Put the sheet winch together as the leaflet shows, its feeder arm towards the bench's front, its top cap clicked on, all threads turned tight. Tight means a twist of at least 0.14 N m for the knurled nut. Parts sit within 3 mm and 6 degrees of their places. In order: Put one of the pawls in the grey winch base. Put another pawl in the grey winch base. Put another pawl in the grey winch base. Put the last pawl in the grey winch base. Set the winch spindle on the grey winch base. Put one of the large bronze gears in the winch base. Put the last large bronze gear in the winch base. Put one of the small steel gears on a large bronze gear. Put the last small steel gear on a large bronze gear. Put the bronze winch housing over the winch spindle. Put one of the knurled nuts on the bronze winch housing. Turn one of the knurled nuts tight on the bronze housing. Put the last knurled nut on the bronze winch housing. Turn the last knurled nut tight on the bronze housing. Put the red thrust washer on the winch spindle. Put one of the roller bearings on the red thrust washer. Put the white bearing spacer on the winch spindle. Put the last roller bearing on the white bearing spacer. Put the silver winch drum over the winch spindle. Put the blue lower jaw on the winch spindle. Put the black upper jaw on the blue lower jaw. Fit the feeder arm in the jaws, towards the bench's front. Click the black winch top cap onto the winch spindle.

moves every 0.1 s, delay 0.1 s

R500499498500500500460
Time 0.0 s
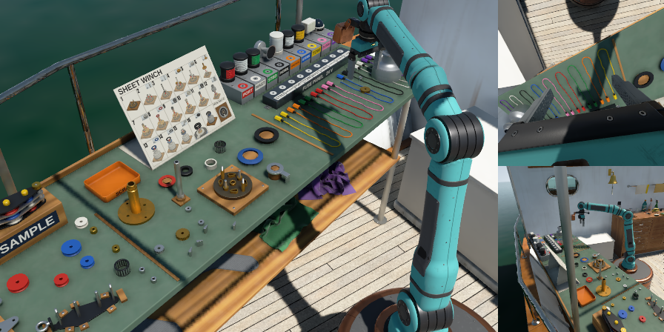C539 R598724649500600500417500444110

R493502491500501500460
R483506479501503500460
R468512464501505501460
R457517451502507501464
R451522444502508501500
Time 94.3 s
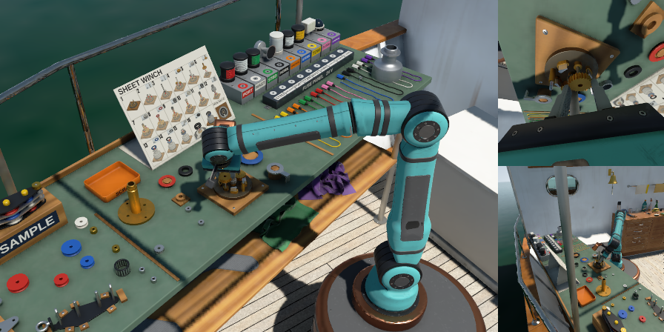C539 R480769567505588547401500512038

R501513500
R501513499
R501511499
hold
R501502500
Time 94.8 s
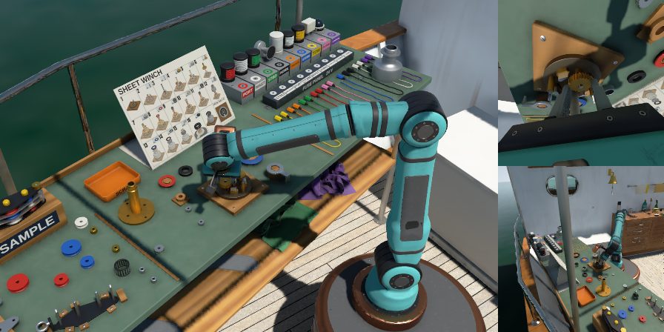C539 R480774567505588547401500512038

hold
hold
R502499500500500500510
R502499499500500500509
hold
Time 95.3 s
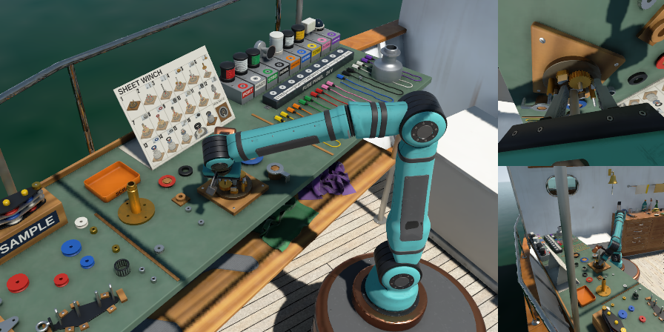C539 R480775567505588547401500512048

hold
R500491499
R499477498
R492471489500501500497
R480477473
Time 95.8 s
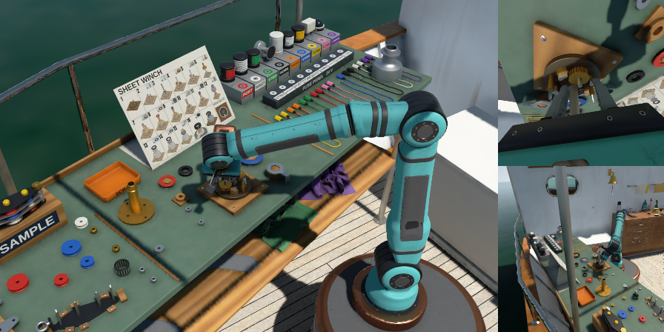C539 R480771566505588547401500512044

R468491458500502500500
R461502449500502500500
R460507448500503500500
R461509448
R461509449500502500500
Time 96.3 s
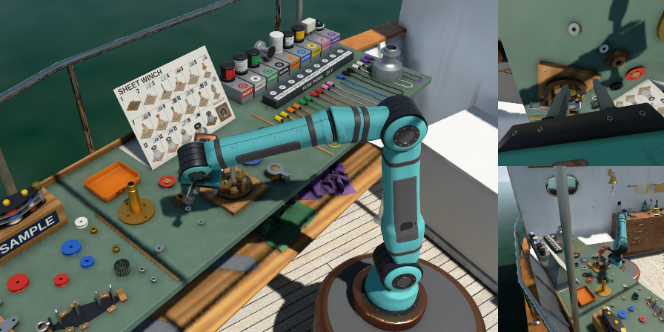C539 R465769548507588547401500515044

R461509449500502500500
R461509448
R461510448499502501500
R461510449499502501500
R462509450
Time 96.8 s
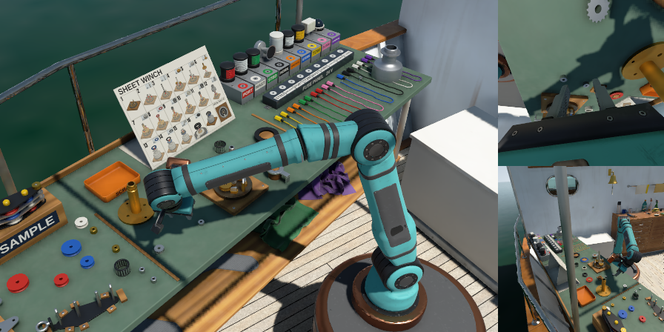C539 R446774525508588546402500518044

R466512455500502500500
R474516464
R483515477
R492509489
hold
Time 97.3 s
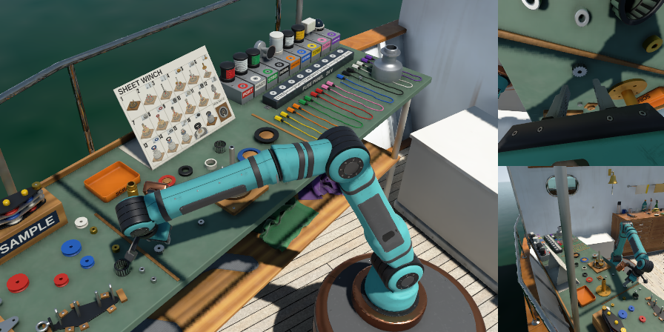C539 R433780509510588546402500520044

hold
hold
R501506500
R502514501
R502520501
R502518501
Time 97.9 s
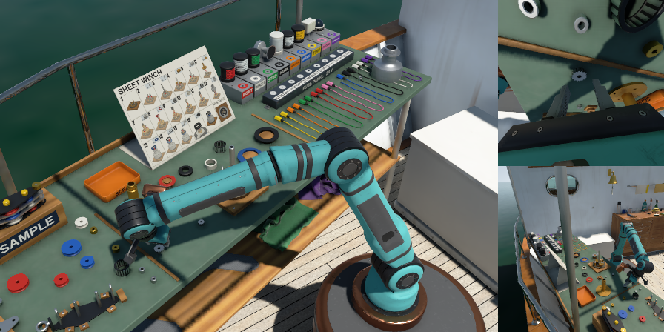C539 R433783509509588546402500520044

R501511500
hold
hold
R501499500500501500460
R501499500500501500460
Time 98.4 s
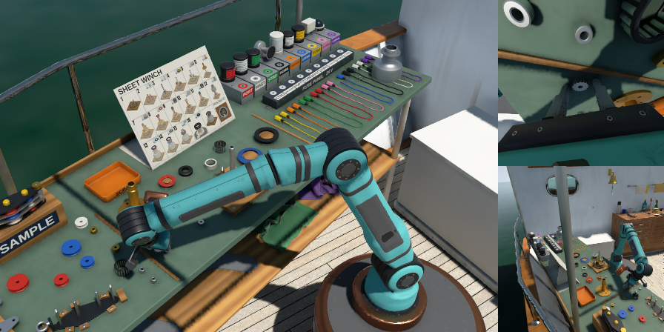C539 R433788509509588546402500520044

R501499500500500500464
hold
hold
hold
R507487506
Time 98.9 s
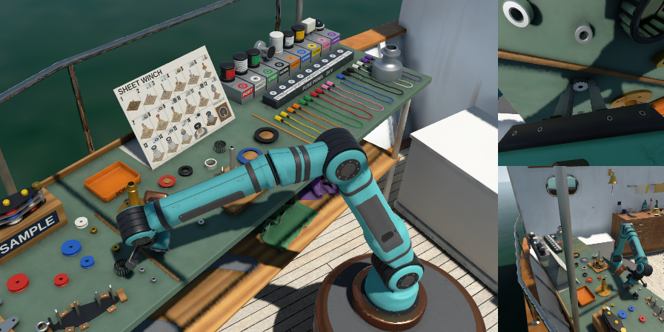C539 R433788509510588546402500520027

R513476514500499500500
R524470528500498500500
R532474539500496501500
R538481546500496500500
R540483548500496500500
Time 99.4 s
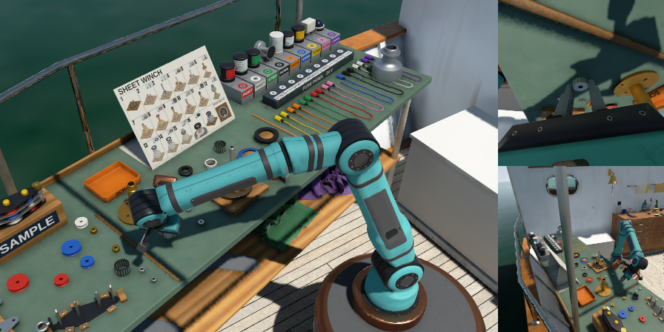C539 R439780517509588546402500518027

R540484549500496500500
R540483549501496500500
R540483549501496500500
R540483548501496500500
R540484548500496500500
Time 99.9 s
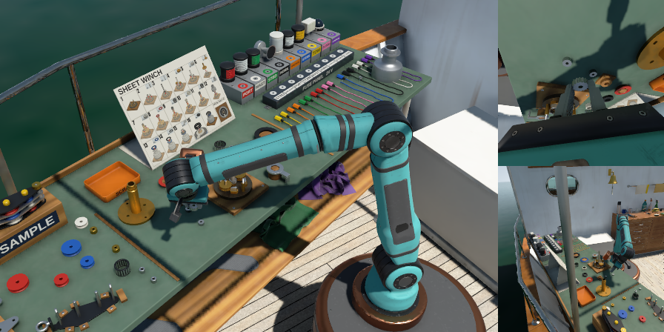C539 R459773541505588547401500511027

R540483548500496500500
R540484549500496500500
R538487547501496500500
R531496538501497500500
R522504526501498500500
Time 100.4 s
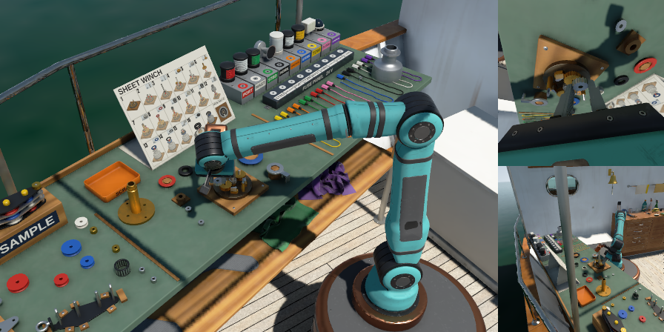C539 R476767562502588547400500505027

R512507513
hold
hold
hold
R501502499
R501506499
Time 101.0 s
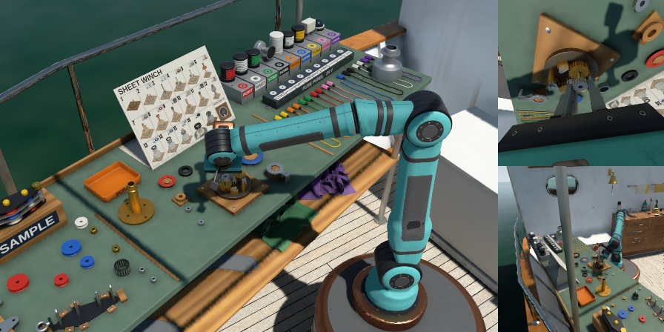C539 R480769567502588547400500503027

R501509499
R501510500
R502510500
R501509500
R501505500
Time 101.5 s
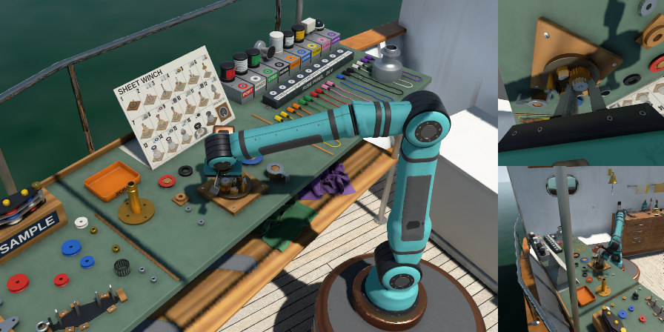C539 R480774567502588547400500504027

hold
hold
hold
R502499500500500500510
R502499500500500500508
hold
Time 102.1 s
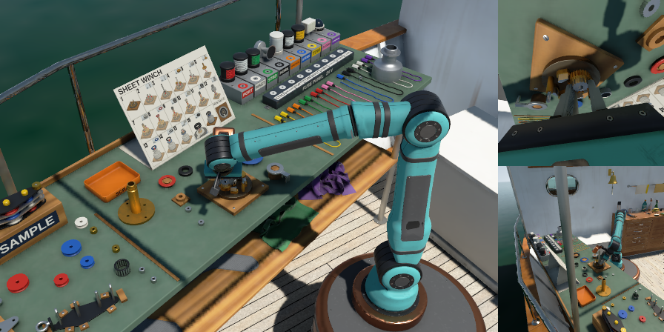C539 R480775567502588547400500503027

R501498499
R501490499
R501477499
R496462496497502501509
R487453490493507501500
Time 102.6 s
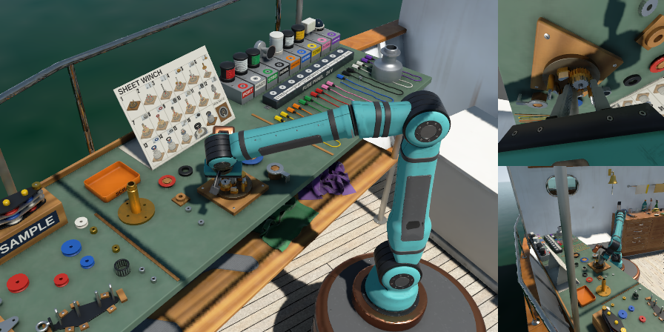C539 R480772566502588547400501503035

R474453481488512502500
R462460473484515502500
R454466468482517503500
R451469466481517504500
R450469465482518505500
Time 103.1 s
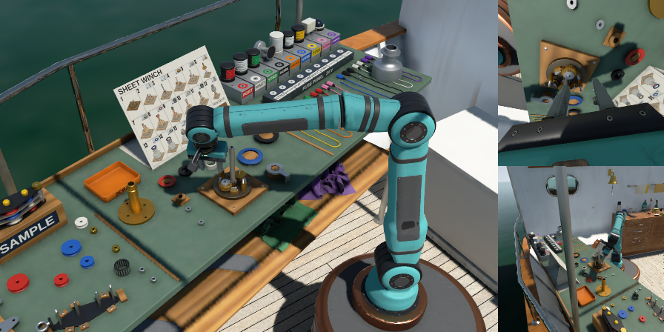C539 R468754558506595530402499520044

R450469465482518506500
R449469465482518507500
R448469465482518508500
R448468465483518509500
R448468466483518510500
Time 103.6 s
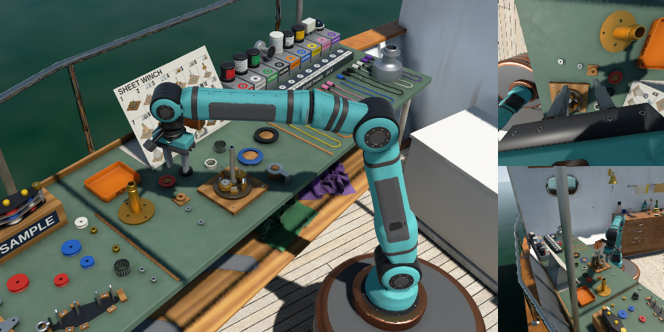C539 R445741544501600503411500546044

R447468466484517511500
R447467467484517512500
R446467466485518513500
R446467467486518514500
R445466467487518515500
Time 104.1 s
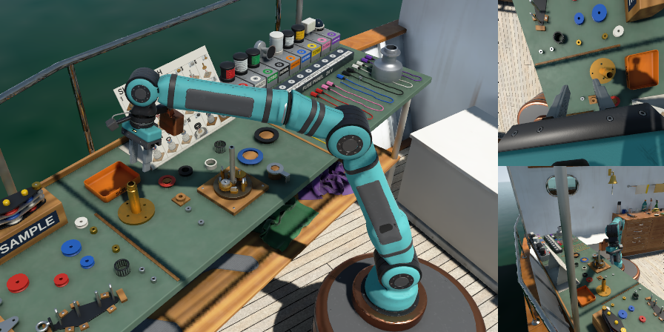C539 R421727529483597481427500568044

R445466468488518515500
R445466469488518516500
R446466469489518517500
R450468473490517516500
R458472477492514514500
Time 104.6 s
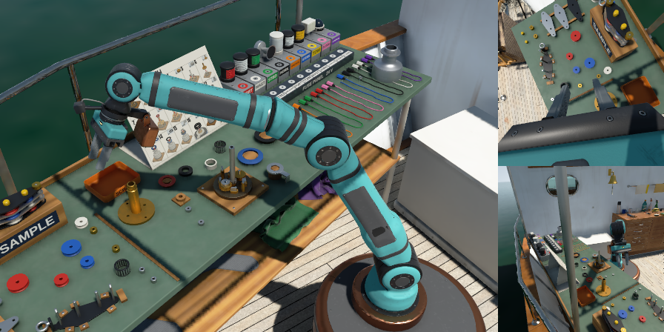C539 R396713516456586473448500585044

R471480484495510510500
R485488491
R496494497499502503500
hold
hold
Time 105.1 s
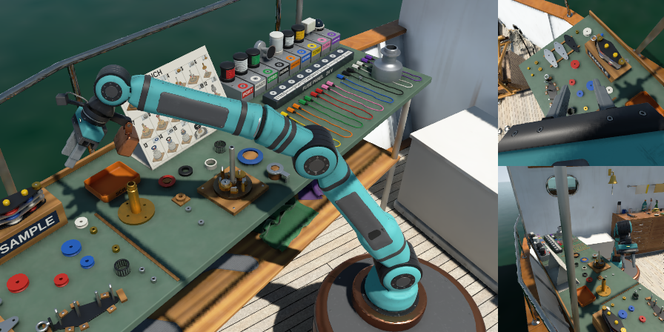C539 R383705509441577475461500592044

hold
R505504511502491497500
R509509523504482494500
R512515536506473491500
R515518541508468489500
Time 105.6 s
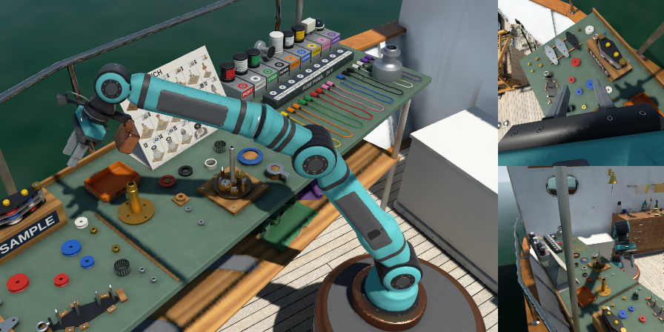C539 R385707512446579471453500588044

R521522544510466489500
R525526546511465491500
R525525547512466495500
R520521549514466500500
R508515551516468506500
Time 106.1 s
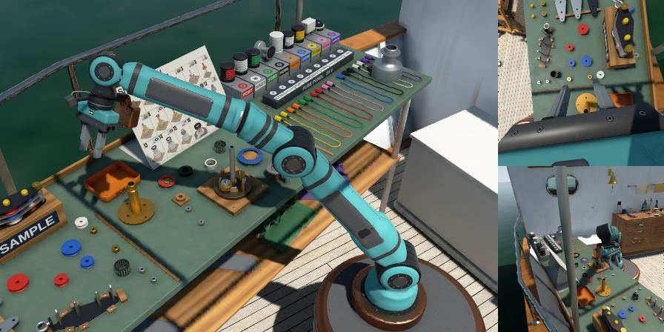C539 R393717531474589464416498555044

R500510551518470510500
R500508550520472512500
R504511548521472511500
R509513546522472507500
R510514546522471503500
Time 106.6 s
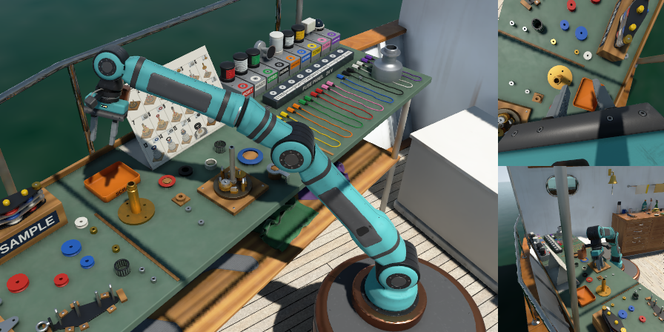C539 R394723552477594476403480513044

R510515544520471496500
R512514542518471490500
R514514540515472487500
R514515539513472487500
R512512537510474492500
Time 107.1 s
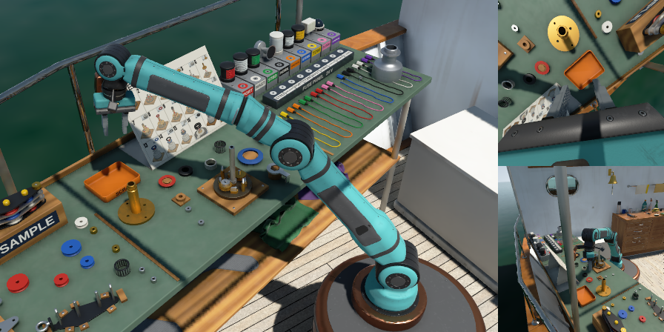C539 R399731573489599498409489459044

R507509532508478497500
R504504520505486501500
R502500509
hold
hold
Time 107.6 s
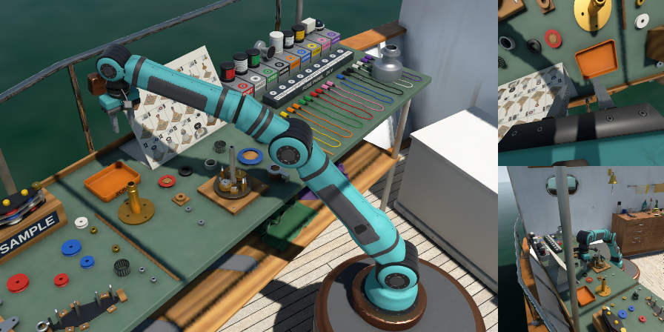C539 R402735585494600506425500434044

hold
hold
B499504500
B497511500
B495520500
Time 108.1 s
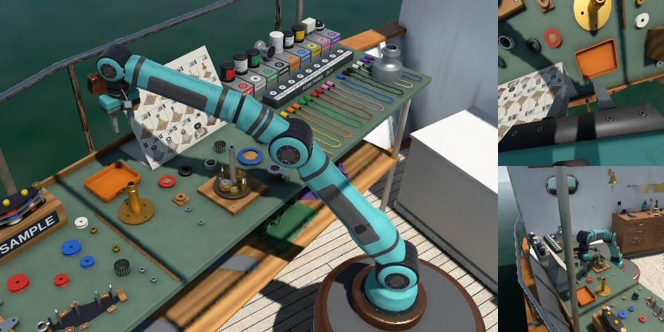C539 R401735585494600506425500434044

B493528499
B492536499
B490543499
B488550500
B486556500
